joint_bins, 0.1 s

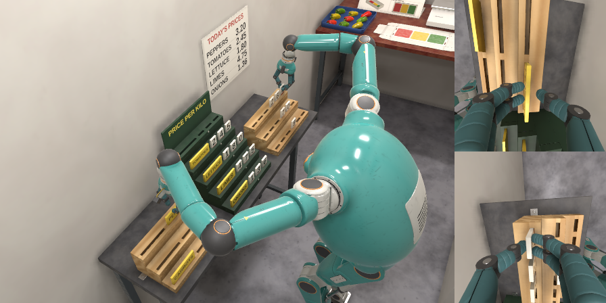R joints 123 100 -100 95 104 -78 -161, 504 -460 154, 15 0 -99, -99 1 -15, 3, tips 0 -11 145, 12 9 146, -12 9 146. L joints 101 94 -67 101 -81 87 32, 511 387 176, 16 0 -99, 99 -1 16, 18, tips 0 18 145, 12 -17 146, -12 -17 147. Torso joints 416. Base. Camera -150 945 1191, 43 -59 -68, -85 -53 -7

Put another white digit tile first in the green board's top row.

130 128 131 126 129 122 127 0 128 128 128 128 128 128 128 128 128 128 128 128 128 128 128 128 38 128 128 128 128 128 128 128 128 128 128 128 128 128
